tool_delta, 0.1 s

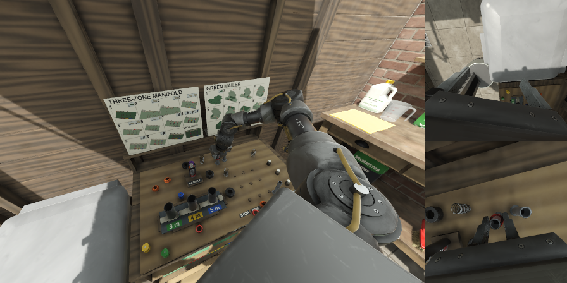R 31 610 603, -13 93 34, 93 0 37, 29. L -522 346 -22, 0 100 0, -7 0 100, 110. Base. Camera 693, 0 64 77, 100 0 0

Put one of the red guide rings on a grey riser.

R487500532500500500495 L500500500 B500500500
